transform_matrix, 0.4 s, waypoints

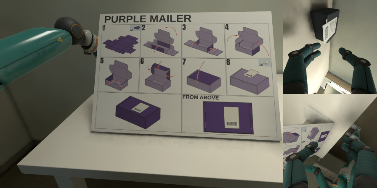R 361 -326 202, 19 36 -92, -86 -40 -33, 63, tips 0 -40 145, 12 40 147, -12 40 146. L 761 99 127, 79 -44 -42, 45 -4 89, 47, tips 0 32 146, 12 -32 147, -12 -32 147. Base. Head 0 24. Camera 193 0 201, 91 0 -41, 0 -100 0
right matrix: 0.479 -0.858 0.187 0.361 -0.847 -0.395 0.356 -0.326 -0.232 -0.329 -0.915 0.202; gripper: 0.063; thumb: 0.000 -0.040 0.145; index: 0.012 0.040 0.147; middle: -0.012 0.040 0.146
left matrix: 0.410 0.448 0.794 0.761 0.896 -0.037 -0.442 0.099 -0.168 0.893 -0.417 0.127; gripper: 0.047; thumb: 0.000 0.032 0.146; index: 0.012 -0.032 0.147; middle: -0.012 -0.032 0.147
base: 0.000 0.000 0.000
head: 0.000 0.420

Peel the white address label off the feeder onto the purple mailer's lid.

right matrix: 0.478 -0.857 0.191 0.361 -0.848 -0.393 0.356 -0.326 -0.230 -0.332 -0.915 0.202
left matrix: 0.427 0.345 0.836 0.792 0.895 -0.030 -0.445 0.097 -0.129 0.938 -0.322 0.080; gripper: 0.032; thumb: 0.000 0.023 0.146; index: 0.012 -0.024 0.147; middle: -0.012 -0.025 0.147
